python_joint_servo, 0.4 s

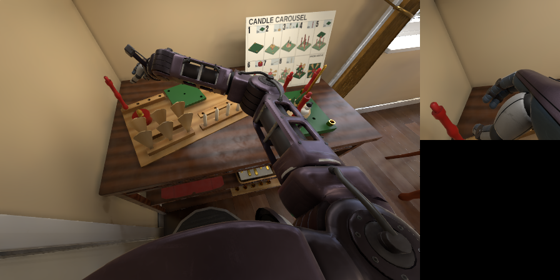R joints 80 13 -77 80 42 -46 108, 634 146 177, 15 80 -58, 98 -20 -1, 31, tips 13 18 104, 20 61 105, 6 61 105, -8 34 55, -18 33 50. Torso joints 535. Base. Camera 120 -16 483, 53 -12 -84, -22 -98 0
arm.servo_j([1.398, 0.225, -1.343, 1.392, 0.741, -0.809, 1.892])
arm.gripper.move(0.031)
arm.move_thumb(0.013, 0.018, 0.104)
arm.move_index(0.020, 0.061, 0.105)
arm.move_middle(0.006, 0.061, 0.105)
arm.move_ring(-0.008, 0.034, 0.055)
arm.move_little(-0.018, 0.033, 0.050)
torso.move(0.535)
base.move(0.000, 0.000, 0.000)

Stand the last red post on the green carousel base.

arm.servo_j([1.374, -0.024, -1.378, 1.067, 0.676, -0.701, 1.889])
arm.move_thumb(0.013, 0.017, 0.104)
arm.move_ring(-0.009, 0.034, 0.055)
